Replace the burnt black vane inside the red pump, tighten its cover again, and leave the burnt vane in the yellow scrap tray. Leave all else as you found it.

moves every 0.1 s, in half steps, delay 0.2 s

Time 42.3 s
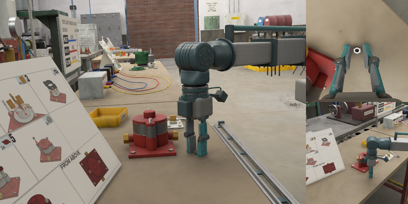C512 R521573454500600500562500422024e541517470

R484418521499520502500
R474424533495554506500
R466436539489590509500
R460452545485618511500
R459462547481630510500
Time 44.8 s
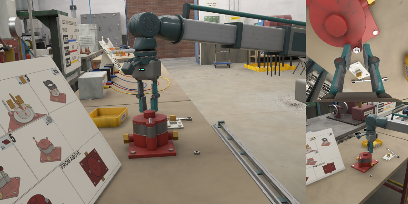C512 R492553490500600500412500548024e515499500

R500500500500500500483
hold
hold
hold
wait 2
R500500500500484500500
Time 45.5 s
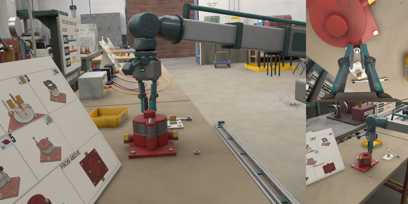C512 R492553490500600500412500547013e515500500

R500500500500452500500
R500500500500416500500
R499500502500384500500
R499500502500364500500
R499498502500356500500
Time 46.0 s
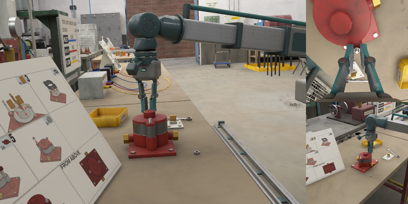C512 R492553490500600500404500529013e515500500

R500498500500352500500
R500498500500350500500
R500498500500350500500
R500498500500350500500
R499498502500350500500
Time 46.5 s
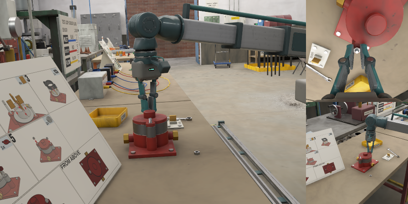C512 R492553490500600500429500430012e515499500

R499498502500350500500
R499498502500348500500
R500498500500348500500
R500498500500350500500
R500498500500350500500
